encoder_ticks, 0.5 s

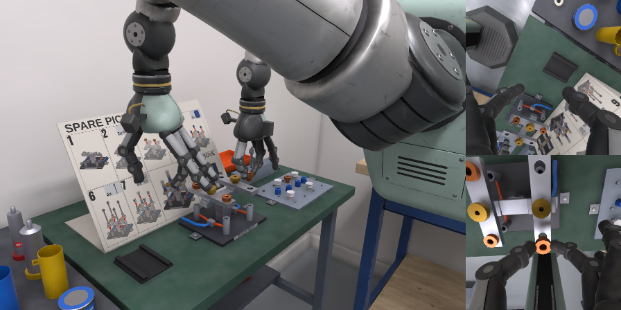R joints 116 13 -114 111 -64 17 -84, 449 -20 142, 1 0 -100, 2 -100 0, 16, tips 0 -18 144, 23 77 145, 0 16 146, -23 78 145. L joints 140 51 -129 128 -74 24 6, 423 272 223, 1 0 -100, 90 44 1, 50, tips 0 35 145, 23 -99 133, 0 -33 147, -23 -96 135. Torso joints 759. Base. Camera -47 613 463, 62 -71 -33, -75 -66 2
3371,2194,754,3314,1316,2241,1091,16,0,-18,144,23,77,145,0,16,146,-23,78,145,3643,2632,584,3507,1201,2321,2116,50,0,35,145,23,-99,133,0,-33,147,-23,-96,135,759,0,0,2048

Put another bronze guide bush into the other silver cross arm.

3359,2169,746,3295,1306,2254,1091,2,0,-10,142,23,77,145,0,4,142,-23,78,145,3643,2631,584,3507,1201,2321,2117,50,0,35,145,23,-104,128,0,-33,147,-23,-100,132,759,0,0,2048
